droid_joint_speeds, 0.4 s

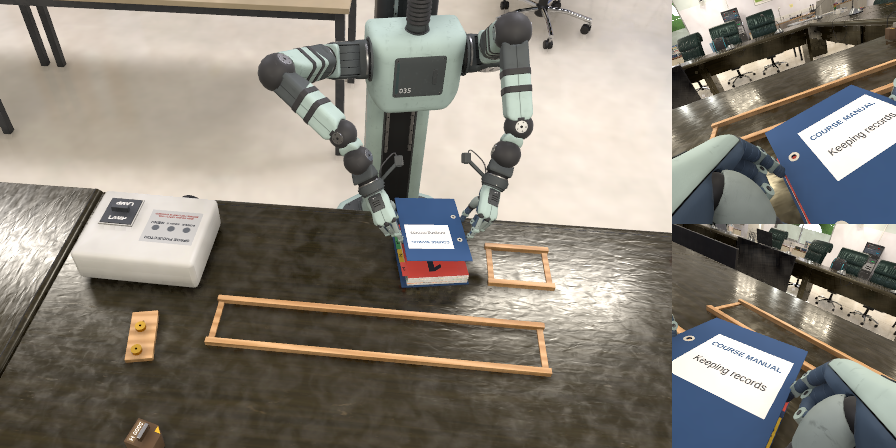R joints 121 42 47 107 23 9 -13, 569 -123 91, 3 52 -85, 100 -7 0, 35, tips 8 6 104, 10 72 105, 5 37 61, -8 34 54. L joints 135 -9 0 101 -27 10 23, 575 35 90, -2 -52 -86, -100 3 0, 35, tips 8 -7 105, 10 -73 105, 5 -37 62, -8 -34 54. Torso joints 592. Base. Camera 1607 -397 1170, -70 8 -71, 11 99 0

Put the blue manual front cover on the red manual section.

[-0.19, -0.05, -0.06, -0.03, -0.16, 0.16, -0.07, 0.60, 0.000, 0.000, 0.000, 0.000, 0.000, 0.000, 0.000, 0.000, 0.000, 0.000, 0.000, 0.000, -0.23, 0.01, -0.01, -0.06, 0.00, 0.14, -0.09, 0.59, 0.000, 0.000, 0.000, 0.000, 0.000, 0.000, 0.000, 0.000, 0.000, 0.000, 0.000, 0.000, 0.000, 0.000, 0.000, 0.000]
